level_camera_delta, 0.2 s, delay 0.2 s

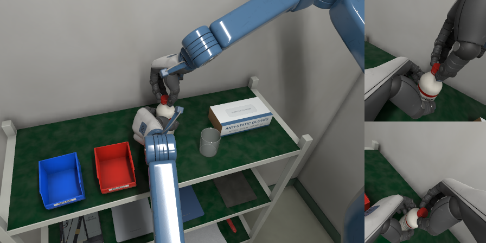R -26 591 711, -1 100 0, -60 -1 80, 26, tips 22 40 176, 34 89 178, 9 87 178, -14 57 93, -30 55 84. L -27 693 711, 42 59 69, 85 1 -53, 58, tips 22 -25 177, 30 -104 178, 5 -105 178, -18 -100 172, -39 -102 155. Camera 763, 4 70 71, 100 -5 0

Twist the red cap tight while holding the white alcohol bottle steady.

R500500500500500500483t500510498i499495499m500493498r500500499l500500500 L500500500500500500485t500469493i499517497m500509498r500502500l500500500
